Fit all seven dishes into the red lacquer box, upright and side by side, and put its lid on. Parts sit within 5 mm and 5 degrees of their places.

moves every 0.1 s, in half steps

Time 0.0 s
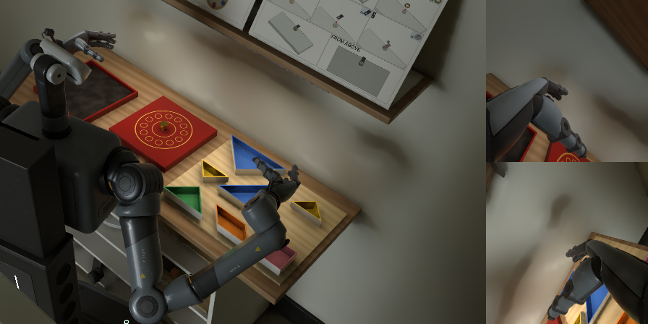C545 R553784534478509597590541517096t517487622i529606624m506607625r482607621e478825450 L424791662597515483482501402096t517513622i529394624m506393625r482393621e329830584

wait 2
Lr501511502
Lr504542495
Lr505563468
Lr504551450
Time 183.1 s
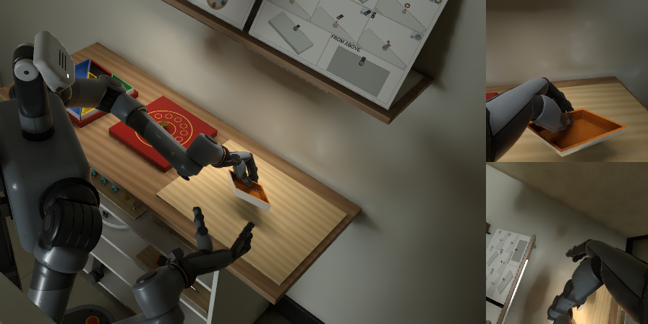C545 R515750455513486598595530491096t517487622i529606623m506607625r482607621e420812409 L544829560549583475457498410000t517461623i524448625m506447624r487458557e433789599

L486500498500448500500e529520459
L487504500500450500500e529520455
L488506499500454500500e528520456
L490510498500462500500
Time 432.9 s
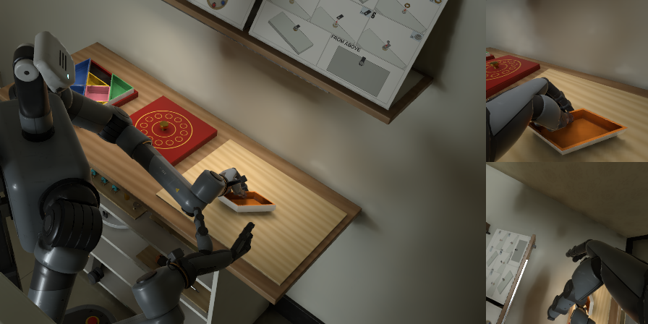C545 R515750455513487598595530491096t517487622i529606623m506607625r482607621e420812409 L539842560560580506511499401000t516459623i524446624m506446624r486458557e439801581

L498508501
L500504500
hold
hold
L500498500t504480491i499512495m500509496
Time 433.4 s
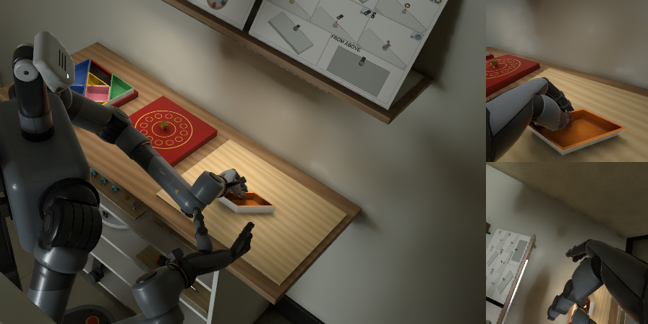C545 R515750455513486598595530491096t517487622i529606623m506607625r482607621e420812409 L539843560560580506511499401000t516459623i524446625m506446624r486458557e439801581

L500494500t500501500i500501500m500501500
L500492500i500499500m500499500
Lt500501500i500498500m500498500
Lt500500499i500498499m500498499
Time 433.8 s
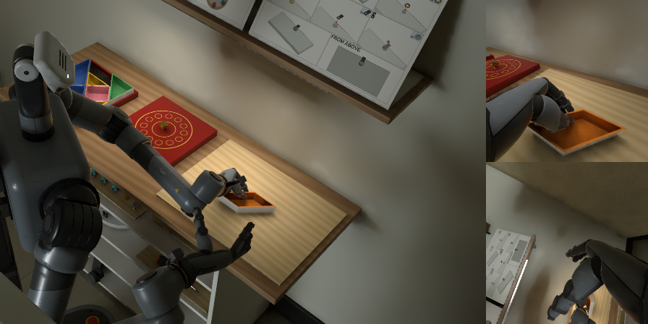C545 R515750455513486598595530491096t517487622i529606623m506607625r482607621e420812409 L539842560560580506511499401002t516463624i524444625m506444624r486458557e439801581

Lt500501500i500497500m500497500
Lt500509500i501491500m500492500r500501504
L500498500t501509500i501491500m500492501r500501505
L500486500i501494500m500495501r500501505
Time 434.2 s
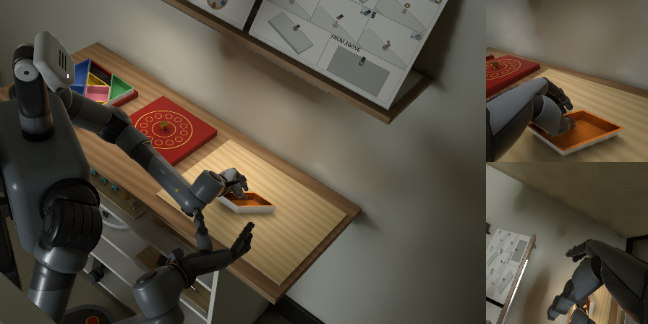C545 R515750455513486598595530491096t517487622i529606623m506607625r482607621e420812409 L539842560560580506511499401018t516470623i525436624m506436624r487459561e439801581

L500472500499500503500r500501505
L500466500500502504500r500501505
L500468500498504505500
L500476500498504505500e507488510
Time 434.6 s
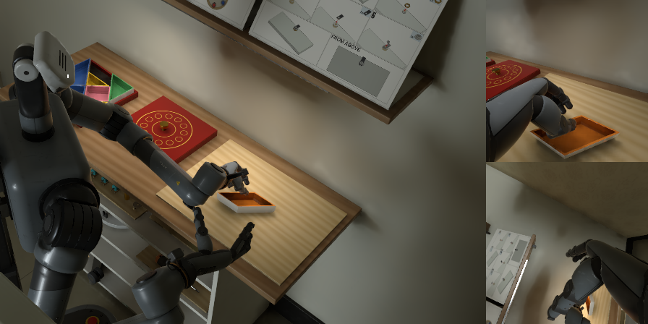C545 R515750455513486598595530491096t517487622i529606623m506607625r482607621e420812409 L539835560557582504509498400020t517472623i525435625m506435625r487460566e439799583

L500484500498502505500
L502496499500502504500
L502502499499502503500
hold
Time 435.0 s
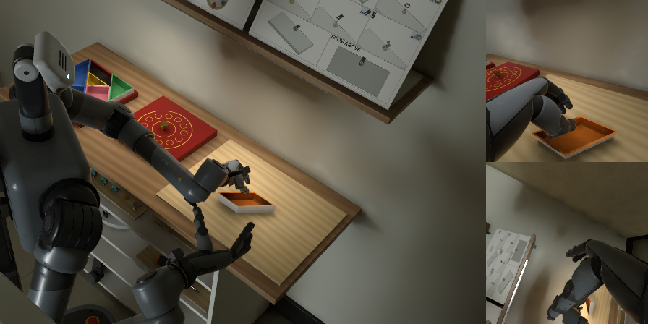C545 R515750455513486598595530491096t517487622i529606623m506607625r482607621e420812409 L539834560555583502508498400020t517472623i525435625m506435625r487460566e440798584

hold
L498506501
L498512501
L500520500
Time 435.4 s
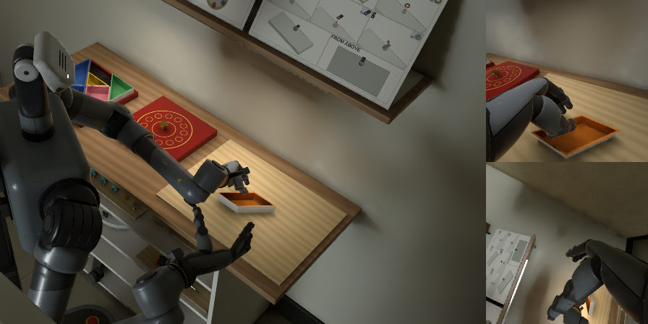C545 R515750455513486598595530491096t517487622i529606623m506607625r482607621e420812409 L539836560555583502508498400020t517472623i525435625m506435625r487460566e440798583

L499526498
L497532499502498499500
L498530501
L498524501
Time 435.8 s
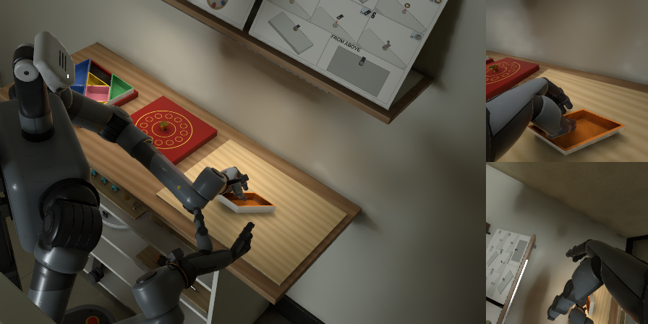C545 R515750455513486598595530491096t517487622i529606623m506607625r482607621e420812409 L539842560555583504509499400020t517472623i525435625m506435625r487460566e439800582

L500514500
L500506500
Lr500500501
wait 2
Lt500497501i500505500m500505500
hold
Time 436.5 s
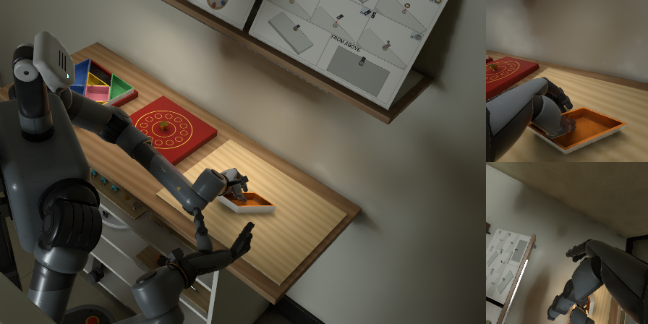C545 R515750455513486598595530491096t517487622i529606623m506607625r482607621e420812409 L539843560555583503508499400019t517471623i525436625m506436625r487460566e439801581

Lt500496500i500505500m500506500
Lt500494500i500505500m500506500
Li500505500m500506500
Lt500495500i499505500m500506500
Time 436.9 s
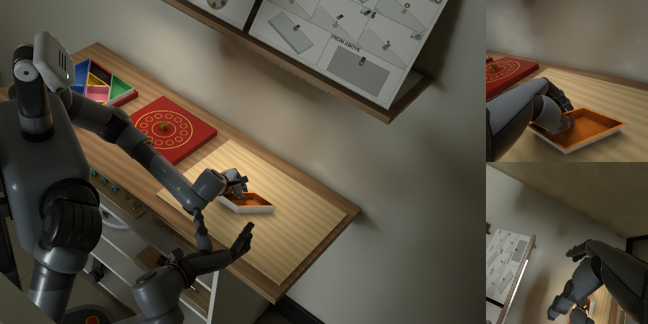C545 R515750455513486598595530491096t517487622i529606623m506607625r482607621e420812409 L539843560555583503508499400006t517465624i524443625m506443625r487460566e439801581

Lt500495500i499506500m500501499
Lt500495500
L500500500t500498499i500502499m500503499
L500494500t502484494i499509496m500511496r500500499
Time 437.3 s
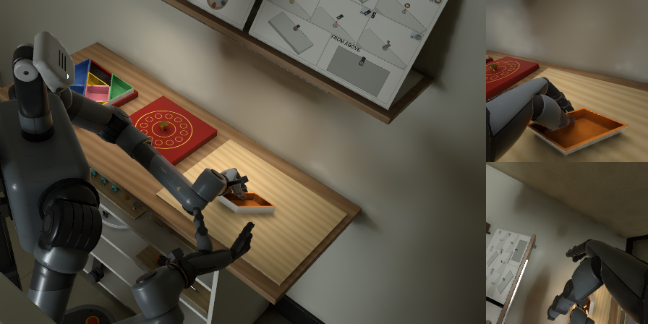C545 R515750455513486598595530491096t517487622i529606623m506607625r482607621e420812409 L539843560555583504509499400001t517462624i524445626m506444625r487460566e439801581

L500482500t504470485i499516492m500517491r500500497e505492506
L500468500t505468484i499516492m500516491e506488508
L500458500500502500500t504470485i499515493r500500497e505488511
L500452500500508500500r500500497e501486517
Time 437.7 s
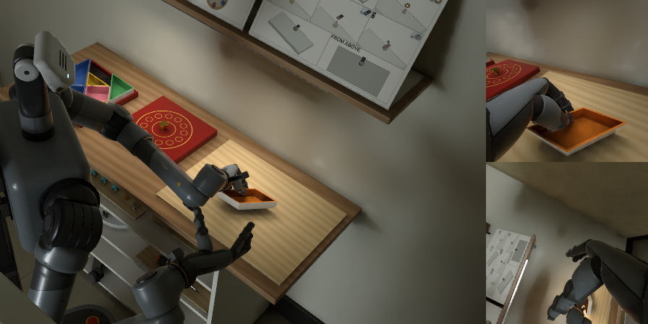C545 R515750455513486598595530491096t517487622i529606623m506607625r482607621e420812409 L539838560555583503508499400000t517461623i524447624m506447624r487460563e440799583

L504452498500516500500t505467483i499517492m500516491r500500497
L507460501500524500500t506464479i498519490m500518489r500500497
L509474500500534500500t507462478i498520490m500519489r500500497
L510486502498544501500
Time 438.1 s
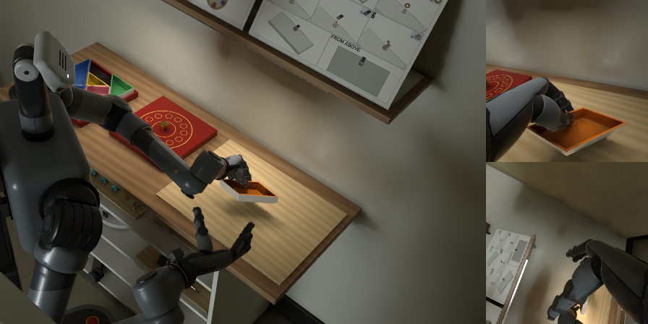C545 R515750455513486598595530491096t517487622i529606623m506607625r482607621e420812409 L540829560555583494490499400000t516460623i524447624m506447624r487460559e438795589

L512494503498550501500r500499498e470476552
L512496503499552498500e471472550
L513500500499552498500e472474542
L513506498498546501500r500499499e478478533
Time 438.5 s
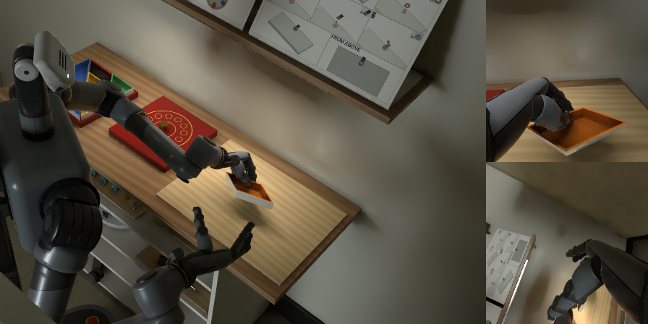C545 R515750455513486598595530491096t517487622i529606623m506607625r482607621e420812409 L543829559548583474454499411000t516460623i524447624m506447625r487459557e432790599

L511508499498538501500e484482523
L506510499499528498500e490488516
L504510500499518498500
L503508501
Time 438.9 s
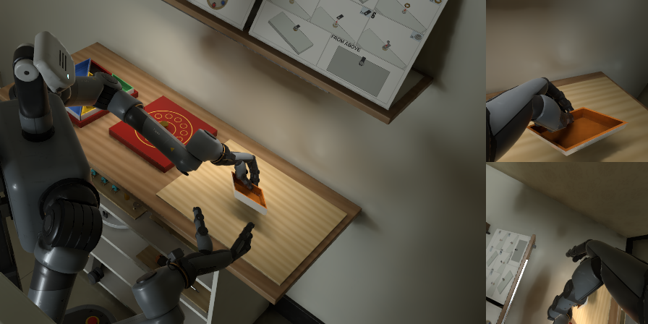C545 R515750455513486598595530491096t517487622i529606623m506607625r482607621e420812409 L544831559542583463436498423000t516460623i524447624m506447625r487458557e429787603

L502504499498504501500
hold
L500500500500500500500
hold
L498500501
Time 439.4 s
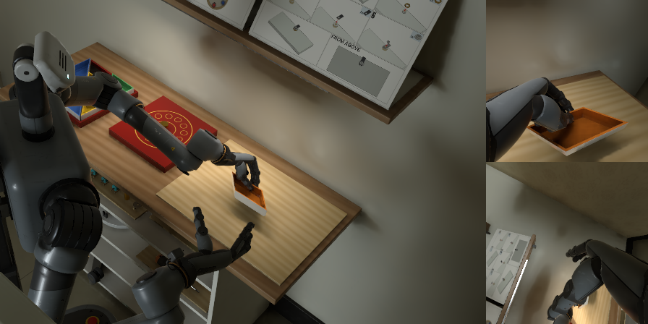C545 R515750455513487598595530491096t517487622i529606623m506607625r482607621e420812409 L544832559541583462435498424000t516460623i524447624m506447625r487458557e429787603

hold
hold
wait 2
L498504501
L498510501501500497500
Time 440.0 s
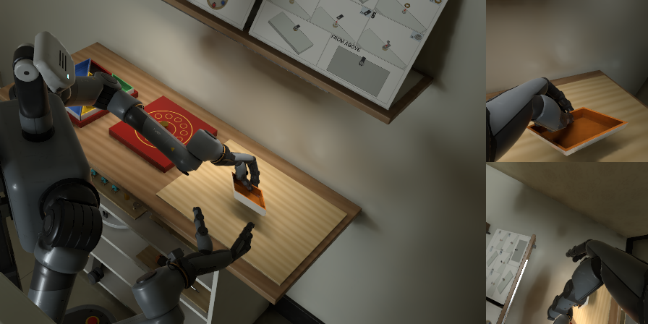C545 R515750455513486598595530491096t517487622i529606623m506607625r482607621e420812409 L544832559541583463435498424000t516460623i524447624m506447625r487458557e429788603

L498522501500502496500
L498530501500504496500
L499534503502504495500
L499534503
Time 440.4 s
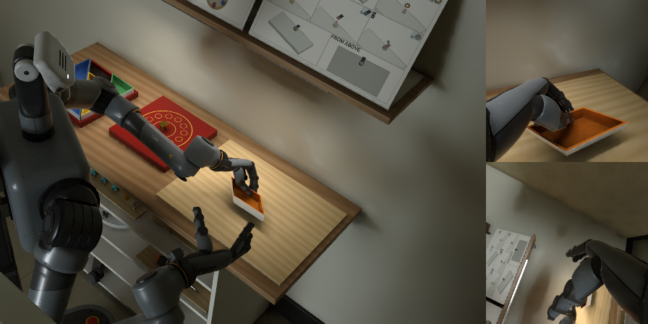C545 R515750455513487598595530491096t517487622i529606623m506607625r482607621e420812409 L544839559543582463433501426000t516460623i524447624m506447625r487458557e427791601

L498532501501502497500
L500522500
L498514501
L498506501
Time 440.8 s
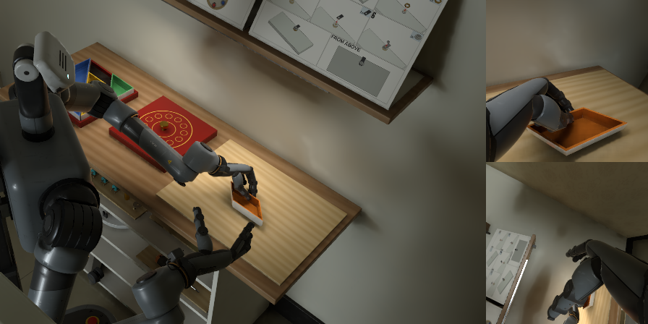C545 R515750455513487598595530491096t517487622i529606623m506607625r482607621e420812409 L544843559544582462432502426000t517460623i524447624m506447624r487458557e426793600

L500502500
L500502500
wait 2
L500496500t503479491i499511495m500510495
L500492500t500501500i500501500m500501500e503492505
L500492500i500499500m500499500e503492505
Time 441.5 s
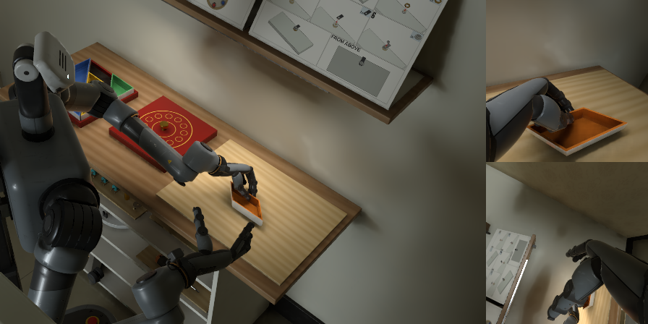C545 R515750455513486598595530491096t517487622i529606623m506607625r482607621e420812409 L544843559544582462432502426000t517462623i524446625m506447625r487458557e426793600

Lt500501500i500498500m500498500
Lt500500499i500498500m500498500
L500498500t500501500i500497500m500497500
Lt500508500i501492500m500491500r500501504
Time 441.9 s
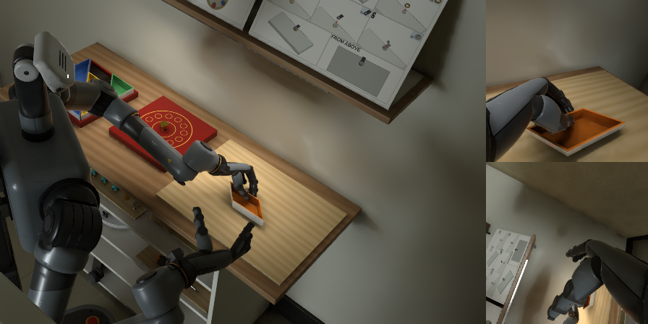C545 R515750455513486598595530491096t517487622i529606623m506607625r482607621e420812409 L544842559544582462432502426003t516464623i524443625m506444625r487458557e427793601

L500498500i501491499m500491499r500502506
L500486500i501493500m500493500r500502506
L500472500i500497500m500497500r500500506
L499466498499498503500r500500504
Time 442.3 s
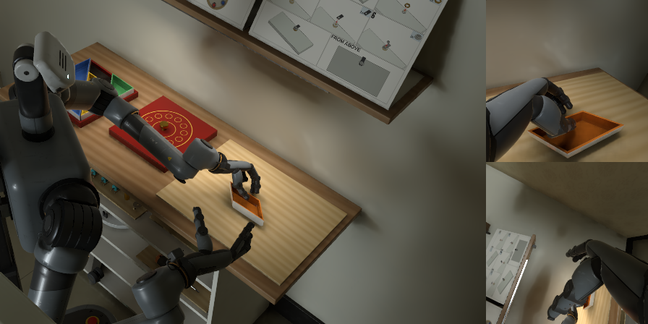C545 R515750455513486598595530491096t517487622i529606623m506607625r482607621e420812409 L544839559544582462432502426020t516471623i525435624m506435625r487460564e427792601

L502468499498496505500
L502474499498496505500r500500501
L499484498500498504500
L499494498500498504500
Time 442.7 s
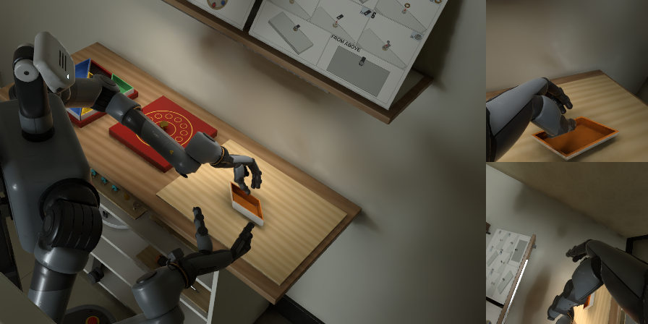C545 R515750455513486598595530491096t517487622i529606623m506607625r482607621e420812409 L544834559542583463434499425020t516472623i525435624m506435625r487460566e428789602

L500500500
hold
L500502500
hold
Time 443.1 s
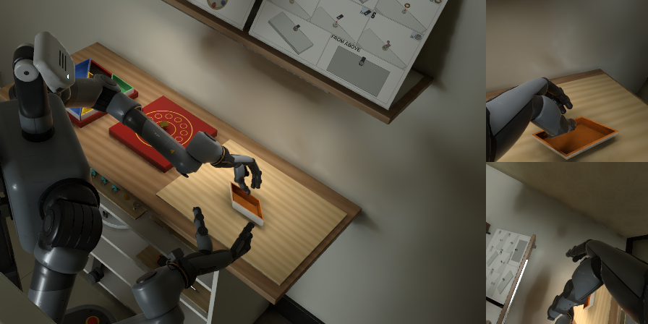C545 R515750455513486598595530491096t517487622i529606623m506607625r482607621e420812409 L544834559541583463435498424020t516472623i525435624m506435625r487460566e429789602

hold
L500504500
L500510500500498500500
L499520498e500504496
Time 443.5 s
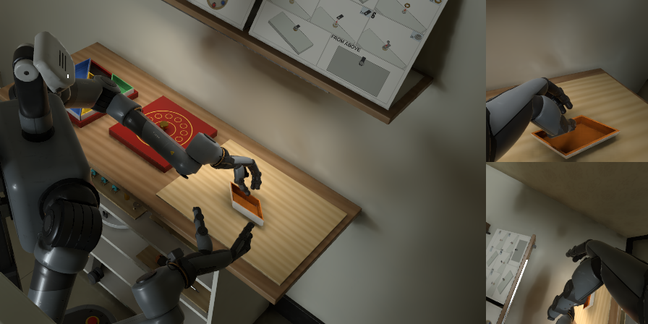C545 R515750455513486598595530491096t517487622i529606623m506607625r482607621e420812409 L544836559541583463435498424020t516472623i525435624m506435625r487460566e429790602

L497528499500498500500e499506494
L497532499500498500500e498512492
L497532499500498500500e499514489
L497524499e498512492
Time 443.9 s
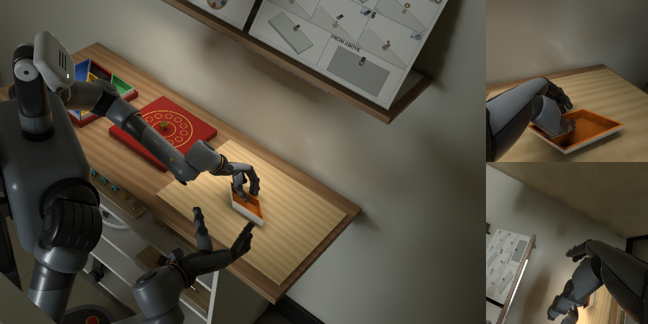C545 R515750455513487598595530491096t517487622i529606623m506607625r482607621e420812409 L544842559542583464436498423020t516472623i525435624m506435625r487460566e428792600

L499514498502498499500e500506496
L500506500e501502497
Lr500500501e500500500
hold
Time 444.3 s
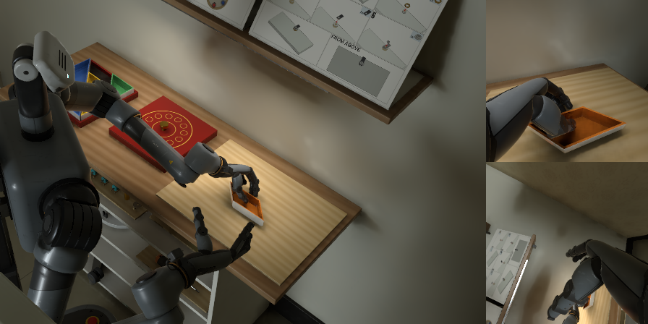C545 R515750455513486598595530491096t517487622i529606623m506607625r482607621e420812409 L544843559542583465437499423020t516472623i525435624m506435625r487460566e429792599

hold
Lt500498500i500502500m500503500
Lt500495500i500504500m500505500
Lm500505500
Lt500496500i500504500m500505500
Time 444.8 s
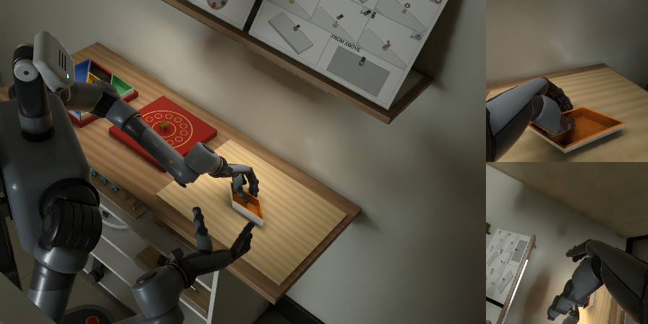C545 R515750455513486598595530491096t517487622i529606623m506607625r482607621e420812409 L544843559542584465437499422013t516468623i525438624m506439625r487460566e429792599

Lt500496500i500504500m500505500
Lt500496500i500504500m500505500
Lt500496500i500505500m500500499
Lt500496500i500505500
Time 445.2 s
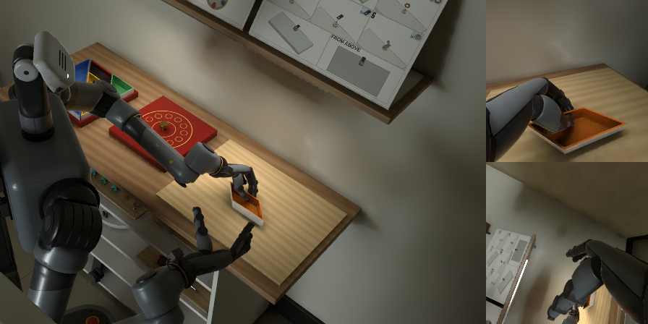C545 R515750455513486598595530491096t517487622i529606623m506607625r482607621e420812409 L544843559542584465437499422004t516463623i524443625m506443625r487460566e429792599

Lt500496500i500505500
Lt500496500i500500499
Lt501493498i500505498m500503499
Lt503479490i499513494m500510495r500500498
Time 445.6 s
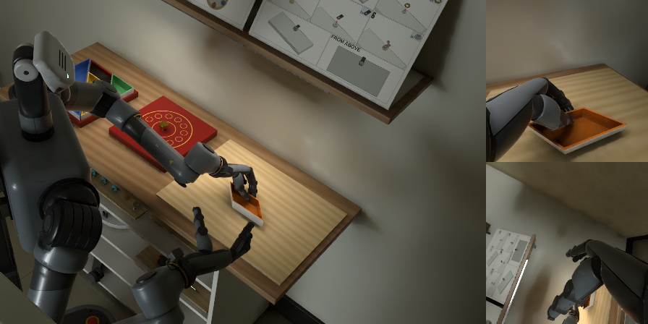C545 R515750455513486598595530491096t517487622i529606623m506607625r482607621e420812409 L544843559542583465437499422001t516460624i524444625m506442624r487460566e429792599

Lt506466481i498521491m500516492r500500497
Lt506464478i498522489m500517491r500500497
Lt506467481i498521490m500515492r500500497
L500496500t505473487i499517493m500511495r500500497
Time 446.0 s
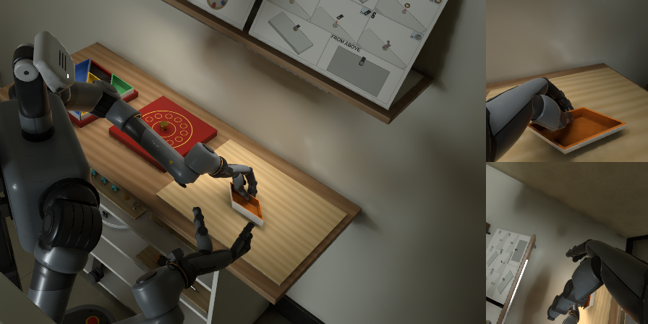C545 R515750455513486598595530491096t517487622i529606623m506607625r482607621e420812409 L544843559542583465437499422000t516458622i524445624m506445623r487460563e429792599

L500488500t504475488i499516493m500510495r500500497
L500472500r500500497
L500460500
L498454501500496500500r500499497
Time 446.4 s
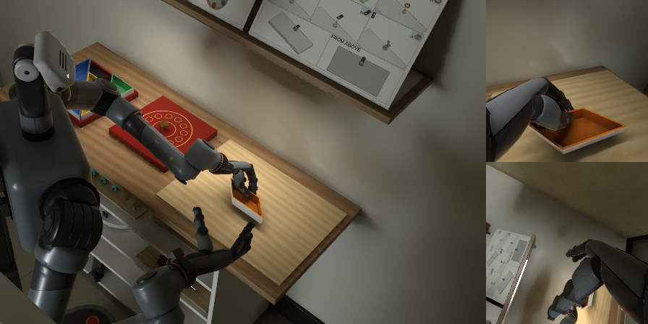C545 R515750455513486598595530491096t517487622i529606623m506607625r482607621e420812409 L544838558542583464437499422000t516459623i524445625m506444623r487460559e429791601

L496452502500490500500t506471485i499518492m500513493
L496458500498480501500t506467482i498520491m500515492
L493466499498472501500t507464479i498522490m500516491r500499499e515500490
L490478498500462500500e521508479
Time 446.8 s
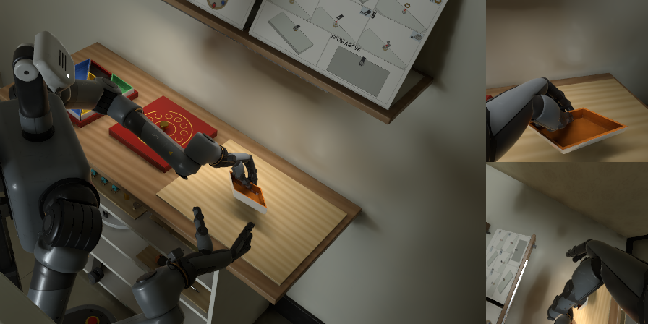C545 R515750455513486598595530491096t517487622i529606623m506607625r482607621e420812409 L543830559546583470448498414000t516459623i524446625m506445623r487458557e430790600

L489490501500454500500i498521489r500499499e525518468
L488498499500450500500e528522458
L489500501500450500500e529522455
L489504501500454500500e529520455
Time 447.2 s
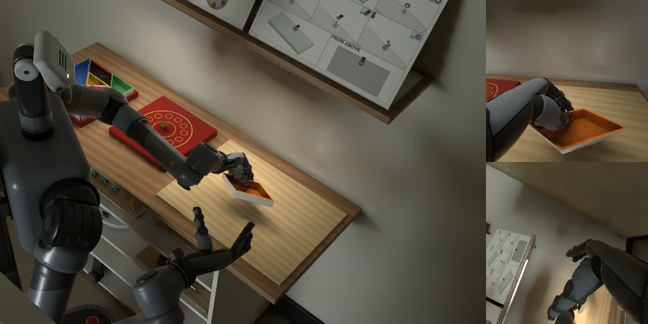C545 R515750455513487598595530491096t517487622i529606623m506607625r482607621e420812409 L540828560554583488481498402000t516459623i524446624m506445623r486457556e436794592

L491510500500460500500e524516457
L493510499500468500500e520512464
L494512501500478500500
L496510502500488500500
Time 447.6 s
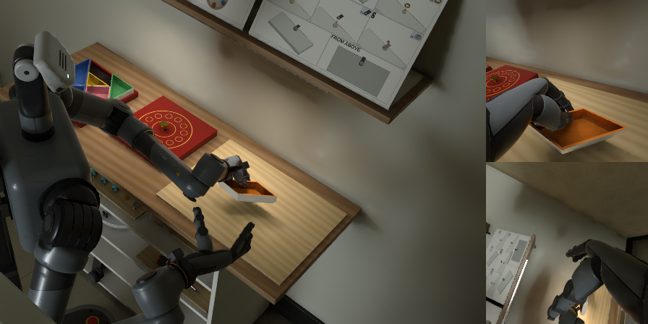C545 R515750455513486598595530491096t517487622i529606623m506607625r482607621e420812409 L539831560555583501505498400000t516459623i524446624m506445623r486457556e440797585

L500508500
L500504500500498500500
hold
hold
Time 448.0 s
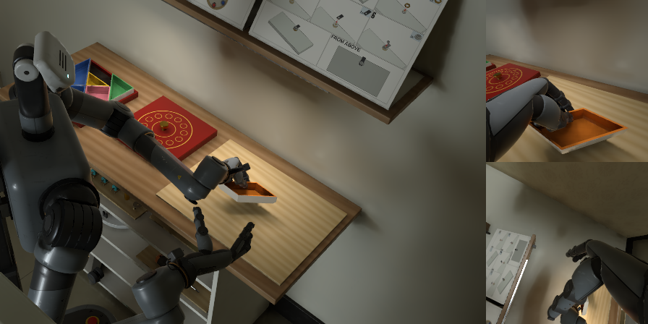C545 R515750455513487598595530491096t517487622i529606623m506607625r482607621e420812409 L539832560555583502508498400000t516459623i524446624m506445623r486457556e440798584

L499504498
L497512499502498499500
L497522499503496496500
L499528498502494495500
